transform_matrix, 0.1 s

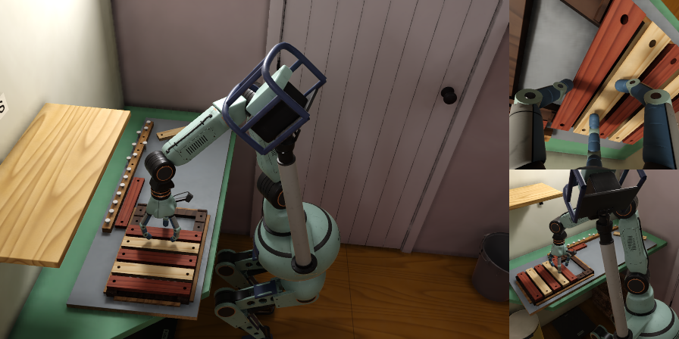R 364 199 75, 1 12 -99, 11 99 12, 71, tips 0 -43 147, 37 22 146, -37 22 147. Base. Camera 182 1256 1262, -7 -76 -65, -100 3 6
matrix: -0.993 0.115 0.015 0.364 0.116 0.986 0.118 0.199 -0.001 0.119 -0.993 0.075; gripper: 0.071; thumb: 0.000 -0.043 0.147; index: 0.037 0.022 0.146; middle: -0.037 0.022 0.147
base: 0.000 0.000 0.000

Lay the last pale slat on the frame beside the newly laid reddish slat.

matrix: -0.992 0.123 0.018 0.363 0.124 0.987 0.099 0.181 -0.005 0.100 -0.995 0.082; thumb: 0.000 -0.044 0.146
